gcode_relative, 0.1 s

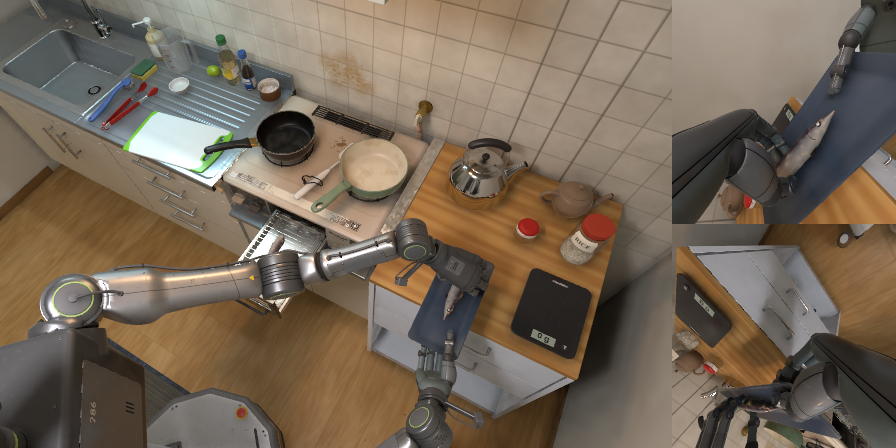R 856 59 268, 50 86 12, 14 5 -99, 1, tips 19 43 147, 28 62 150, 5 62 148, -15 60 144, -32 59 130. L 937 180 293, 33 19 -92, -64 77 -8, 31, tips 17 -31 148, 25 -80 149, 5 -80 149, -15 -75 145, -32 -78 130. Camera 558 -177 1331, 9 52 -85, 96 -27 -6

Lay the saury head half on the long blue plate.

T1 G91 G1 X0.0 Y0.0 Z0.0 A0.0 B0.0 C0.0 S0.0
T2 G91 G1 X0.0 Y0.0 Z0.0 A0.0 B0.0 C0.0 S32.1
T2 M100 (ring) 0.0 -1.0 0.0
T2 M100 (little) 0.0 -1.1 0.0
